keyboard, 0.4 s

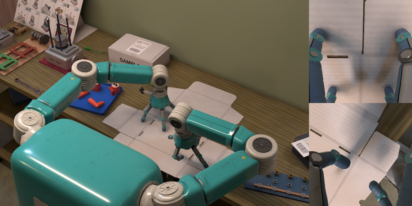R 104 1220 1163, 14 98 15, -75 21 -63, 44, tips 0 -29 111, 95 0 110, 0 28 111, -95 0 110. L 5 1283 1430, 0 100 0, -21 0 98, 126, tips 0 72 123, 73 0 123, 0 -73 123, -73 0 123. Base. Camera 1296, -1 64 76, 100 1 0

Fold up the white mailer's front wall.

R> a52 f26 s21 i2 q13 l3 L> x9
